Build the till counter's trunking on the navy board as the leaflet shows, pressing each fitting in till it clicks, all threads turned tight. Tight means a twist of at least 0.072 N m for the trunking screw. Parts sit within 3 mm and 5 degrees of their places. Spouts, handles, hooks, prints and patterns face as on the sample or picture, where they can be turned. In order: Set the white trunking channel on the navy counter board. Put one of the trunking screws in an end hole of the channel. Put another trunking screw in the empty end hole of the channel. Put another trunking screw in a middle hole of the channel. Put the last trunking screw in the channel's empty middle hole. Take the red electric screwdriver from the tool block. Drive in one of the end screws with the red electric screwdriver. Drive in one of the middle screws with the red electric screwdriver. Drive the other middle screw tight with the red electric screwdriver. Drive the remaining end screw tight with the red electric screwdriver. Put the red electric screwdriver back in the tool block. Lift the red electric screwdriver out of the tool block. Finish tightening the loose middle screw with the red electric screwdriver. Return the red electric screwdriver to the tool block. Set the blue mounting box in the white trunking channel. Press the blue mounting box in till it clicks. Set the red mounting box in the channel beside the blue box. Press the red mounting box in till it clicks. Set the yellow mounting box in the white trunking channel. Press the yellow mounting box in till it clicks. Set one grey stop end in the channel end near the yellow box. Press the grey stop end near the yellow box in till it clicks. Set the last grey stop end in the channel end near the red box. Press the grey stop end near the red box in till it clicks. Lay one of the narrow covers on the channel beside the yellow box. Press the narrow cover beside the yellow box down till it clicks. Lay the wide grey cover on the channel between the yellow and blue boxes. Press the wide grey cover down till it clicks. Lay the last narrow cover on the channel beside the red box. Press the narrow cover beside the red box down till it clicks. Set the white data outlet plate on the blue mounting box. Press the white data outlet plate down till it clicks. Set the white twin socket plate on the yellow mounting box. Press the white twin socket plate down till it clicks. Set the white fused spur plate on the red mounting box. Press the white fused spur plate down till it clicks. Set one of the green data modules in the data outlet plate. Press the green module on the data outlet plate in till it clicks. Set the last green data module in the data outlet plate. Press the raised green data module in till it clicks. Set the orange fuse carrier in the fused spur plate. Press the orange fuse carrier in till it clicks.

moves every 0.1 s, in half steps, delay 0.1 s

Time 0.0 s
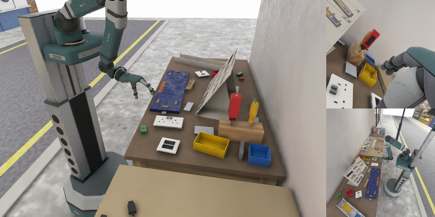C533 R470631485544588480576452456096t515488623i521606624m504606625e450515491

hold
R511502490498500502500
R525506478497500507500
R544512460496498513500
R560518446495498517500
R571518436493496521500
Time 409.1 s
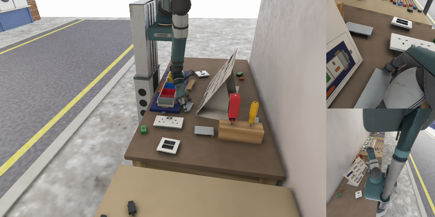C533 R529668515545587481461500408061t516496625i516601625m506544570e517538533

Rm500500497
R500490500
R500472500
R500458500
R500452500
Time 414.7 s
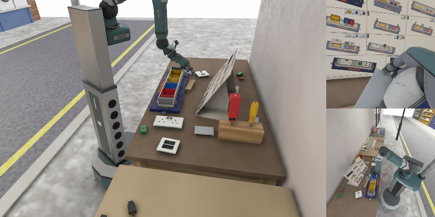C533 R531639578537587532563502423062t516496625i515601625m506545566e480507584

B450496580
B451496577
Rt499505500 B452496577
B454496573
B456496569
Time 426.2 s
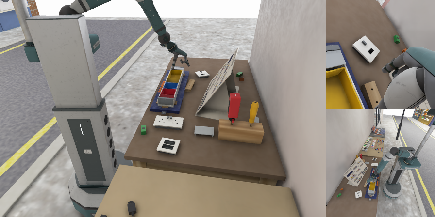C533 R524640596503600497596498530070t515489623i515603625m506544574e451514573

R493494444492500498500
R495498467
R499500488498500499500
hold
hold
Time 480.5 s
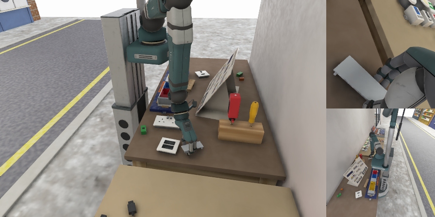C533 R518664424491599512536515408032t516521624i524569625m506568625e508519445

R498506501505508498500
R498504501505506498500
R498504501506506499500
R498508501504506498500t499507499
R498512501502504499500
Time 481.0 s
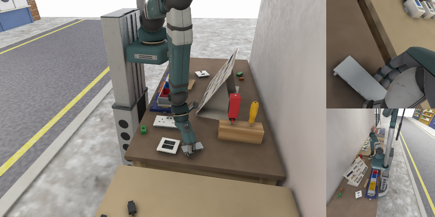C533 R518666424494598518530519407032t516521624i524569625m506568625e508521444

hold
R500504500
hold
R501500502
hold
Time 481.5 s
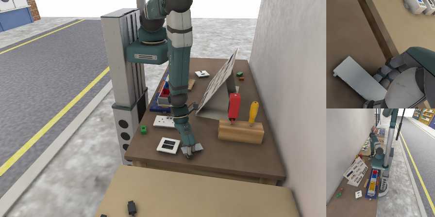C533 R518667424495598519529520406032t515521624i524568625m506568625e508522443

hold
Rt500504500i500499500m500499500
Rt501500500i500499500m500499500
Rt500498500i500502500m500502500
Rt500496500i500504500m500504500
Rt500492500i500511500m500511500
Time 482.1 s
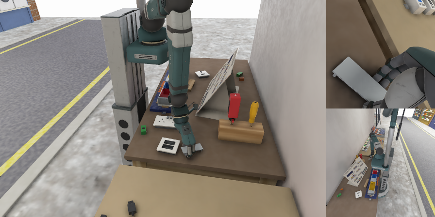C533 R518667424495598519529520406036t515519625i524570625m506569625e508522444

Rt500495500
Ri500509500
Ri500507500
Rt500501500i500506500
Ri500506500
hold
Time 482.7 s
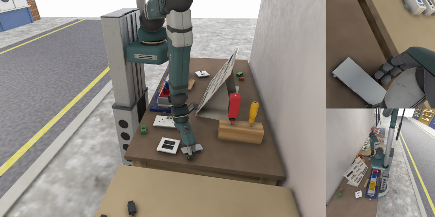C533 R518667424495598519529519406051t515514625i523580625m506579625e508522444

hold
R499480498i501504500
R498454496t500494500i501510500m500506500
R491430484500502500500t500482500i500516500m500518500
R484416470498504501500t500474498i500521499m500526500
R475424445494506501500i500515499
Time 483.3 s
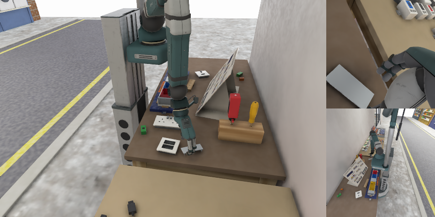C533 R517656422495598518528519406075t515503625i524595626m506592626e506513447

R467440423490506502500
R462454416490506502500
R463460422492506501500
R469466435492504501500
R475474450492502501500
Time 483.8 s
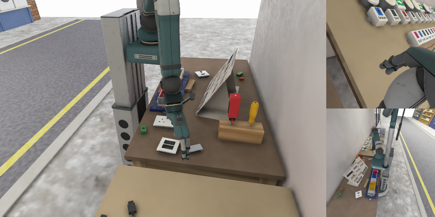C533 R509641402494599511523512403096t515488623i524606624m506607625e497502451

R487486471
hold
hold
hold
B499500502
B496500506
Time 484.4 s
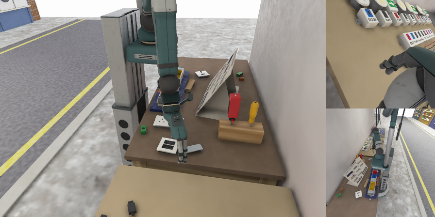C533 R506639397494599508522509403096t515488623i524606624m506607625e495501451

B492500513
R498500501 B488500521
B484500528
B480499535
R501500502 B476499542
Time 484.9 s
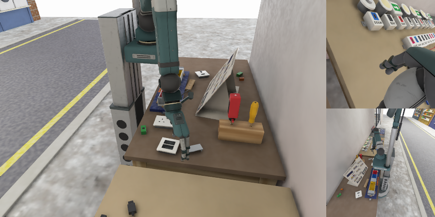C533 R509639401493599508528509404096t515488623i524606624m506607625e494501454

B473499547
B469499552
B466498559
B463498564
B461497568
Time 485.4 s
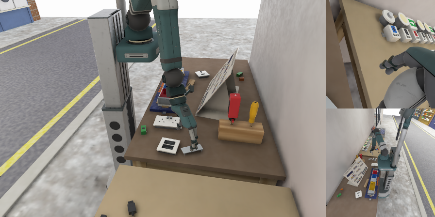C533 R516639414492599506545509411096t515488623i524606624m506607625e492501463

R500500500 B458497571
R502500500 B456497575
B454497576
B453496581
B452496583
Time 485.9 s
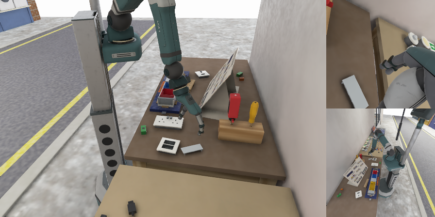C533 R522639435491599504567509427096t515488623i524606624m506607625e485501475

B451496584
R500500500 B450496583
B451496584
B451496583
B452496582
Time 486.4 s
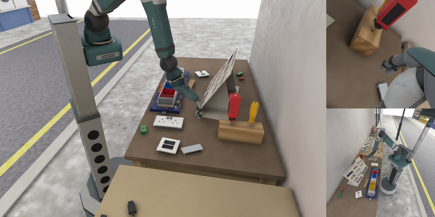C533 R521639462490599501588509454096t515488623i524606624m506607625e471501489

B452496581
B454496579
B456496575
B457496572
B460497567
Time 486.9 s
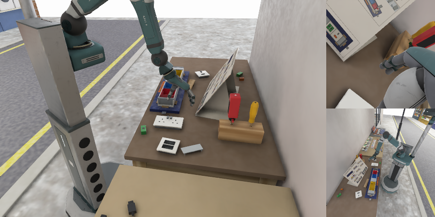C533 R513639483490599498598509480096t515488623i524606624m506607625e460501494

B462497562
B465497558
B468497554
R502500499 B472498547
B476498539
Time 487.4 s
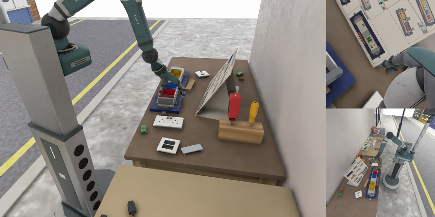C533 R502639498491599496599509504096t515488623i524606624m506607625e447501497

B479498533
B483498527
R500500500 B487499520
B491499514
R500500500 B495499508
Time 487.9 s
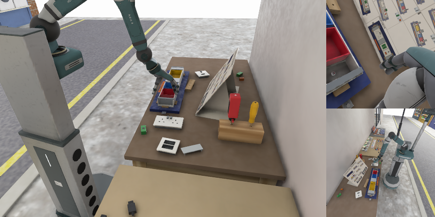C533 R496639504492599494598509516096t515488623i524606624m506607625e441501496

R500500500
hold
hold
hold
hold
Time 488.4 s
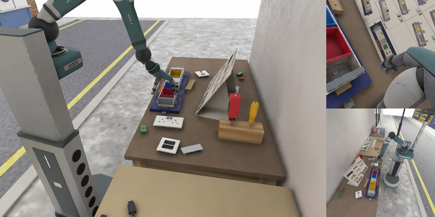C533 R495639504492599494598509517096t515488623i524606624m506607625e440501496

hold
hold
hold
hold
B498500500
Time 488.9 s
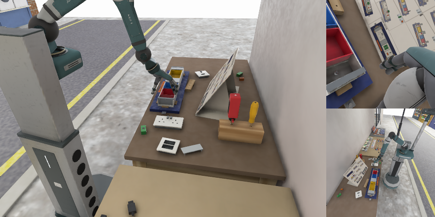C533 R495639505492599494598509517096t515488623i524606624m506607625e440501496

B491500502
B481500503
B470500502
B461501499
B452501501
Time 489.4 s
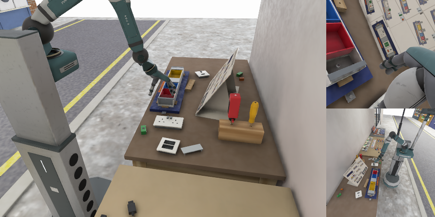C533 R491639500492599494598509520096t515488623i524606624m506607625e437501491

B445501505
B439501508
B435501510
B432501512
B432500513
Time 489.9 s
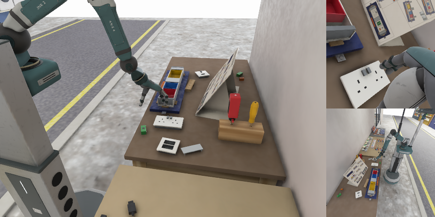C533 R480639474492599494597509523096t515488623i524606624m506607625e427501464

B433500514
B436500514
B441500513
B446500513
B454501511
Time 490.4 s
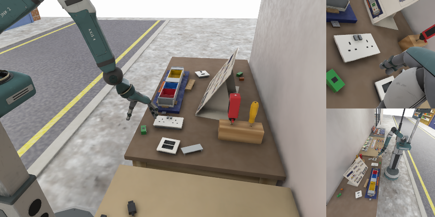C533 R468639446492599493596509528096t515488623i524606624m506607625e416501434

B462501509
B472501508
B482501507
hold
hold
